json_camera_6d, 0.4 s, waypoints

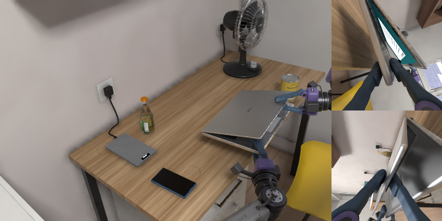R 395 -28 1061, -95 2 33, 18 86 48, 5. L 287 115 957, 7 -61 79, -1 -79 -61, 14. Camera 743, -8 -83 -56
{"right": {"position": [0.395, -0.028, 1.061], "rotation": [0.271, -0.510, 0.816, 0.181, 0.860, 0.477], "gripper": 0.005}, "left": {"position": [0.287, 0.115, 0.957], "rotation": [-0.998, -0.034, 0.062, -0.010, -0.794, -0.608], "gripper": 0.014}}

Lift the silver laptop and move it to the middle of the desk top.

{"right": {"position": [0.395, -0.032, 1.059], "rotation": [0.270, -0.529, 0.805, 0.177, 0.849, 0.499], "gripper": 0.000}, "left": {"position": [0.287, 0.112, 0.955], "rotation": [-0.997, -0.059, 0.045, 0.019, -0.786, -0.618], "gripper": 0.000}}
